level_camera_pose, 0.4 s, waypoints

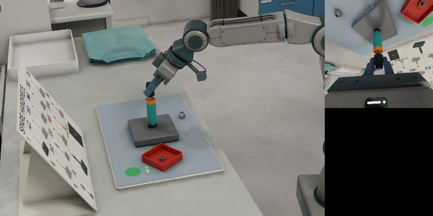R -72 688 1431, -62 77 16, -26 -1 -97, 25. Base. Camera 852, -2 47 88, 100 5 0
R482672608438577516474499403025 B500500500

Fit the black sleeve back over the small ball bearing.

R482676608438577516474499403000
